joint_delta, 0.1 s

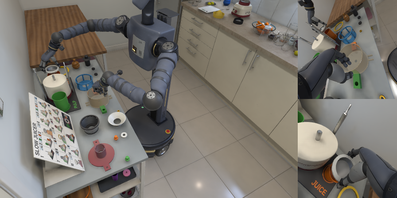R joints 48 68 -47 95 63 -60 22, 581 -412 899, 0 0 -100, 100 4 0, 88, tips 15 -6 125, 24 97 125, 6 97 125, -10 42 56, -22 42 51. L joints 74 37 -90 118 72 -50 2, 403 -2 863, 0 0 -100, -17 99 0, 20, tips 15 -29 124, 23 -65 126, 6 -64 125, -10 -40 66, -22 -39 60. Torso joints 658. Base. Camera 775 887 1718, -47 -54 -69, -78 63 4

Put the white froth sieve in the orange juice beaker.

R497499499494504504493486t500521503i499488502m500488500r500501500l500500500 Lt500500500i500500500m500500500r500500500l500500500 B500500500
